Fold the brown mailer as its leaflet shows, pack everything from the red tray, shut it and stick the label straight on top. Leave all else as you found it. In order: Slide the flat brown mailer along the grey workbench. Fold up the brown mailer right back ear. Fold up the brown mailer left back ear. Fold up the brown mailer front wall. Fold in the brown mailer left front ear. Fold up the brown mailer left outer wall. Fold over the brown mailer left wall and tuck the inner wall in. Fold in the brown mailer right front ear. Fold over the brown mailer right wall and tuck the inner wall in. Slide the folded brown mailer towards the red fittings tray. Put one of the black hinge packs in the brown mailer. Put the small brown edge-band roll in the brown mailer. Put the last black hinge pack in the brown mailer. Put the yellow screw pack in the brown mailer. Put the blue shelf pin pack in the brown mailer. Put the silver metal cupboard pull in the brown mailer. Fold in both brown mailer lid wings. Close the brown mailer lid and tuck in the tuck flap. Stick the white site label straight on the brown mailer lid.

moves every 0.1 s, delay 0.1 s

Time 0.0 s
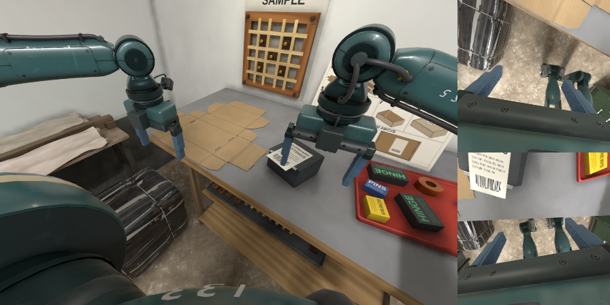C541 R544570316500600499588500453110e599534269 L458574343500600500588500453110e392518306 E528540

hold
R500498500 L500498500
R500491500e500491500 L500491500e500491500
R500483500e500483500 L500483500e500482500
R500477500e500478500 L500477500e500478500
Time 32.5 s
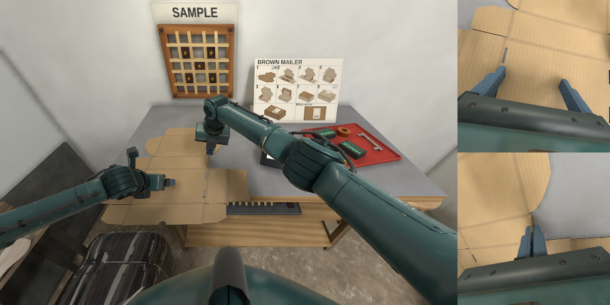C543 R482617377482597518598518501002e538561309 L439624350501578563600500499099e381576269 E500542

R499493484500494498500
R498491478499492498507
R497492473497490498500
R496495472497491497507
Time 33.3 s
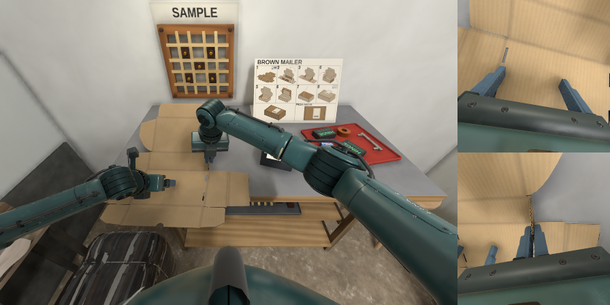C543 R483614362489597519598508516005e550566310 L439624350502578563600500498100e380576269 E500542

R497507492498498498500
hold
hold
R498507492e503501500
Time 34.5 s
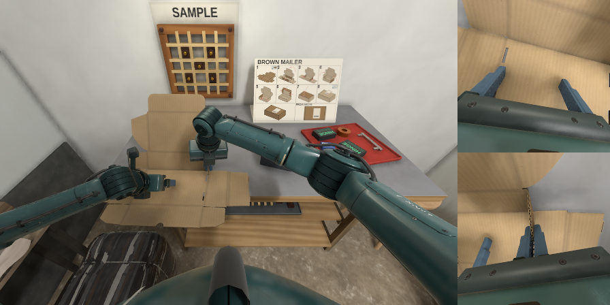C543 R482617356491598520599506516004e552568309 L439624350502578563600500498100e380576269 E500542

R497509493516498499500
R497509493516498498500
R497510494515497497500
R497510494514497497500
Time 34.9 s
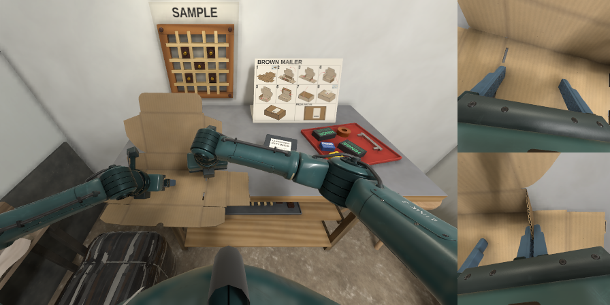C543 R482619354491589544599501516003e558572308 L439624350501578563600500498100e380576269 E500542

R498510495515498497500
R498511495515498497500
R498511496515498497500e500505497
R498511496513498497500
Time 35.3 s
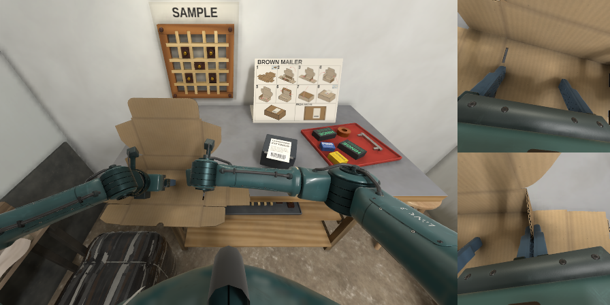C543 R482621352492575565599496516003e561576306 L439624350501578563600500498100e380576269 E500542

R498508497507498497500
R498505498499498497500
R498502501488498497500
R498498503477498498500
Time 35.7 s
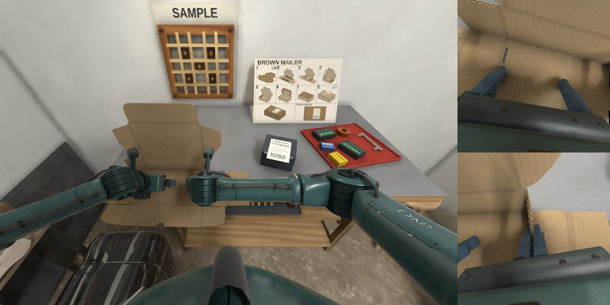C543 R482622352492570571599495516004e561578305 L439624350501578563600500498100e380576269 E500542

R498496505471499499500
R498495506471499499500
R498495507472498499500
R498496506474498500521
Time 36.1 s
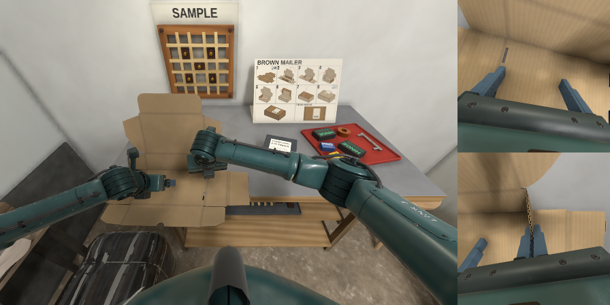C543 R482619354491592537599503517003e558572308 L439624350501578563600500499100e380576269 E500542

R498499503483498500500
hold
hold
R499500500 L497507500498500500496
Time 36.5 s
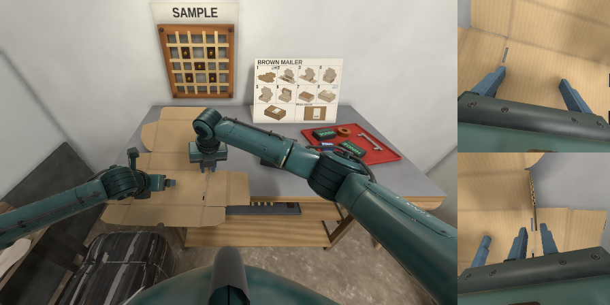C543 R482618355490598518598506517024e552569309 L439624350501578563600500499100e380576269 E500542

R499499492e505498501 L493492500497500499500
R499498483 L487477499496500496485
R499496478 L481475500495497491500
R497497478500501500509 L477487500493493487479
